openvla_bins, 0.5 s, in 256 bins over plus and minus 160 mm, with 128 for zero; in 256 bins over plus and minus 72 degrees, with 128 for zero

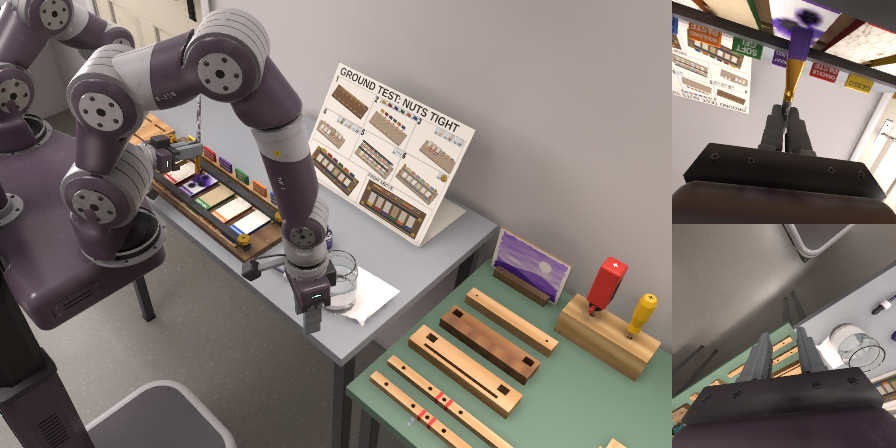R -49 159 1046, -2 74 68, -35 -64 68, 36. L -348 -188 1503, 70 -27 66, -70 -42 58, 11. Base. Camera 1828, 2 -74 -68

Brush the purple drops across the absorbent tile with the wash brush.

128 128 128 128 128 128 96 139 135 120 128 128 128 0 128 128 128
